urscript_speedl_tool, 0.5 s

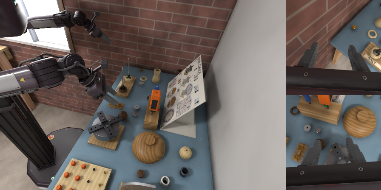R -88 442 458, 60 79 13, 22 0 -98, 50. L -214 439 1040, 68 66 32, 42 0 -91, 60. Base. Camera 680, 5 67 74, 100 -8 0

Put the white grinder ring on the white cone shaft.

speedl(in_tool([0.006, 0.002, 0.012, 0.00, -0.01, 0.00]), a=5) # right
rq_move(140) # right
speedl(in_tool([0.004, 0.005, 0.012, 0.00, -0.01, 0.00]), a=5) # left
rq_move(117) # left
set_base([0.167, -0.068, -0.270])
